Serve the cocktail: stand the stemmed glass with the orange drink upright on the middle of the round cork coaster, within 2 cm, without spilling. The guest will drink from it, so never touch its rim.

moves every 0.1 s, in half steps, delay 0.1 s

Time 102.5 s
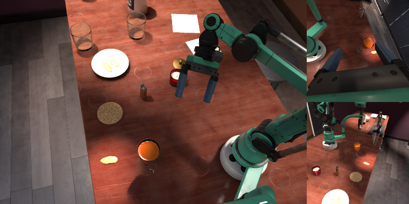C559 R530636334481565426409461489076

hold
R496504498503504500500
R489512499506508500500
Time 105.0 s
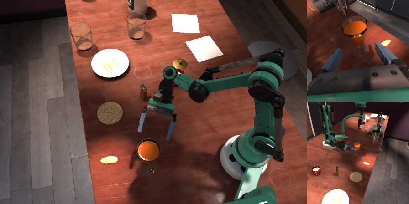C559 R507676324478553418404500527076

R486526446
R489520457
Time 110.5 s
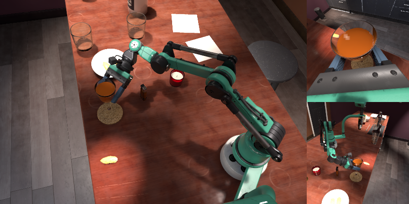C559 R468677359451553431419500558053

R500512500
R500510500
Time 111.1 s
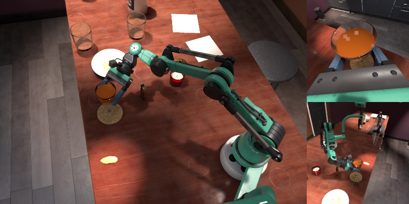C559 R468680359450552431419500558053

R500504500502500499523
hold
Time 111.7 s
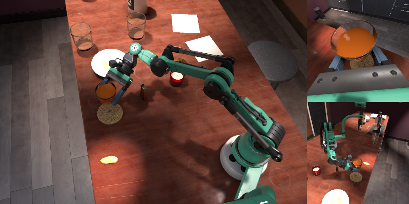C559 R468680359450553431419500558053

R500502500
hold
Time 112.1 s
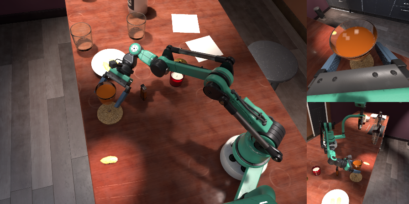C559 R468681359451553431419500558076

R514490520
R524482534502500499500
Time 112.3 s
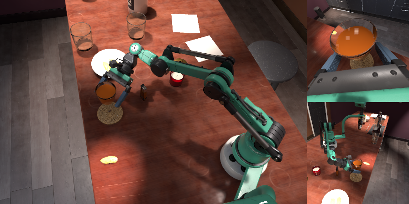C559 R469681360451553431419500558076

R533474545506500498500
R538470554509500495500
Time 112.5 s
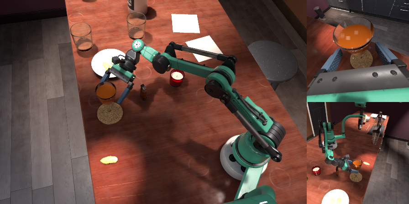C559 R471679363451554431419500558076

R540466556511500491500
R539462551512500490500
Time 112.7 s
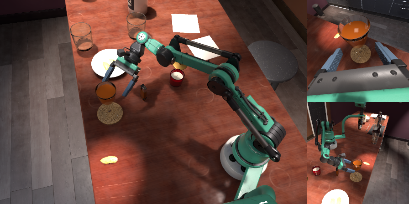C559 R475676369452557433419499558076

R533462545513500491500
R524470534510500494500
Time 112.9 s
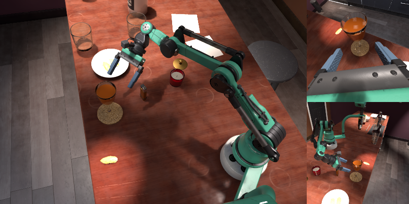C559 R480672374454561436419500558076

R517478523508500493500
R509490511
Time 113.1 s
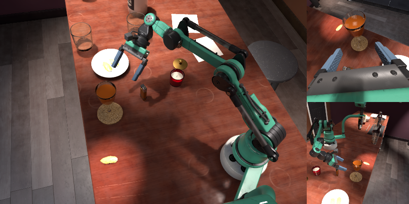C559 R482668378456565439419500558076

hold
R500500500
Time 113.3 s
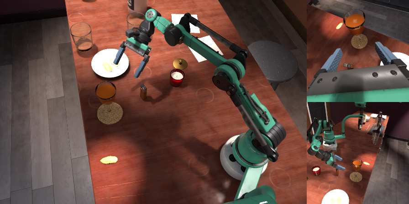C559 R484667380457567440419500558076

hold
hold
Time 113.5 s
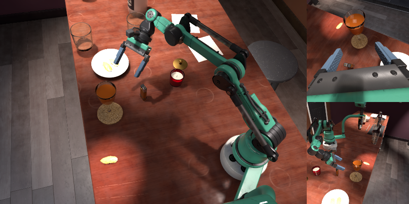C559 R484667380457567440419500558076

hold
hold
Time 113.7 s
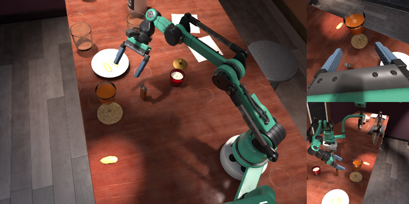C559 R484667380457567440419500558076

hold
hold
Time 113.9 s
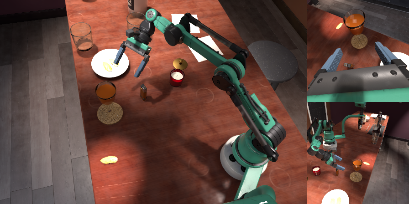C559 R484667380457567440419500558076

hold
hold
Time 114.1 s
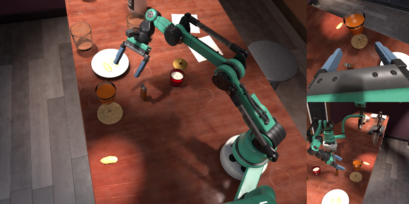C559 R484667380457567440419500558076

hold
hold
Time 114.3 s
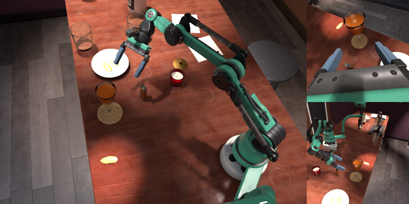C559 R484667380457567440419500558076

hold
hold
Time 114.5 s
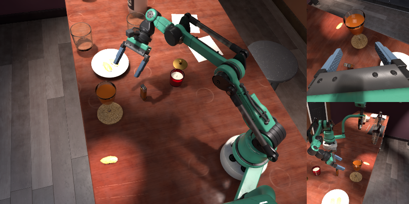C559 R484667380457567440419500558076

hold
hold
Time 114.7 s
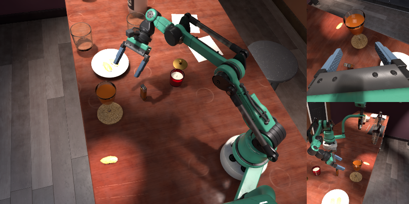C559 R484667380457567440419500558076

done
